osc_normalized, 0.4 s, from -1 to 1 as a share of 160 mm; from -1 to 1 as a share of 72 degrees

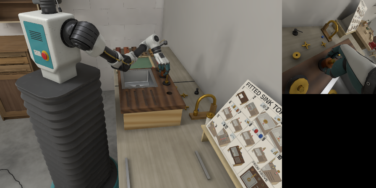R 541 -315 183, -1 0 -100, -35 -94 0, 28, tips 13 25 125, 24 68 125, 6 68 125, -10 42 56, -22 42 51. Base. Camera -581 -839 786, 72 45 -54, 53 -85 1

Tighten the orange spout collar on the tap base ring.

[-0.004, 0.000, -0.003, 0.006, -0.006, 0.075, 0.37, -0.026, -0.151, 0.038, 0.009, 0.075, 0.016, 0.001, 0.067, 0.019, 0.000, 0.000, 0.000, 0.000, 0.000, 0.000, 0.000, 0.000, 0.000]
